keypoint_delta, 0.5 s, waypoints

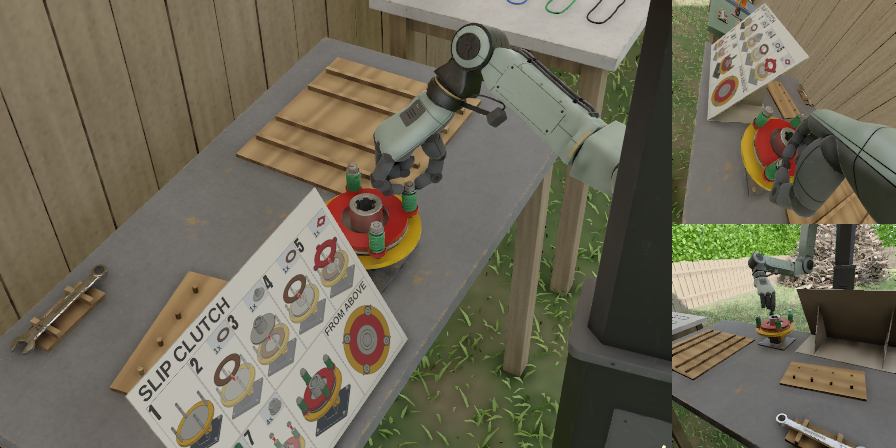R 54 1006 1128, -1 100 0, -96 0 -29, 8, tips 22 37 129, 24 75 131, 8 52 89, -13 49 79. Base. Camera 1149, -4 69 72, 100 6 0

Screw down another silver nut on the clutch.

R498499498486501511516501489t500503498i501493498m500500500r500500499 B500500500
